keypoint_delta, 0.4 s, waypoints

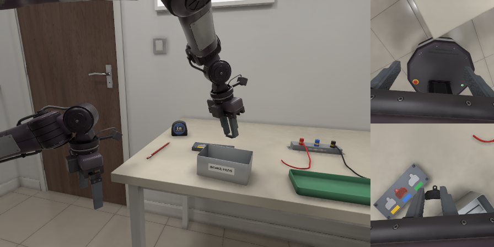R 153 192 643, 30 93 20, 56 0 -83, 26. L -253 321 486, 0 100 0, 66 0 -75, 110. Camera 1044, 0 25 97, 100 -1 0

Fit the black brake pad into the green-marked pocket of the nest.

R508503528481500503484500536 L500500500
